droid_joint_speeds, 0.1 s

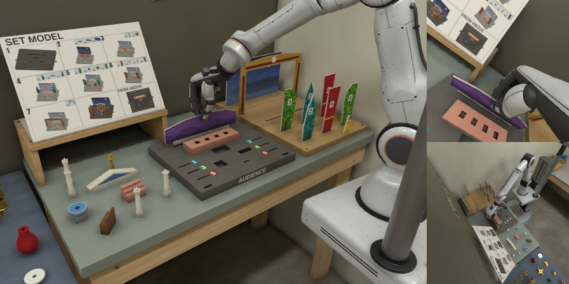R joints -20 15 110 -26 19 25, 659 216 921, 4 4 -100, 99 15 5, 0, tips 22 56 176, 33 77 178, 9 76 177, -14 61 79, -31 59 72. Torso joints 456. Base. Camera -344 761 1436, 76 -44 -48, -50 -86 1

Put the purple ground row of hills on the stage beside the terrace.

[-0.06, 0.00, 0.08, -0.59, -0.08, 0.66, 1.00, 0.000, 0.000, 0.000, 0.000, 0.000, 0.000, 0.000, 0.000, 0.000, 0.000, 0.000, 0.000, 0.000, 0.000, 0.000, 0.000, 0.000, 0.000, 0.00]
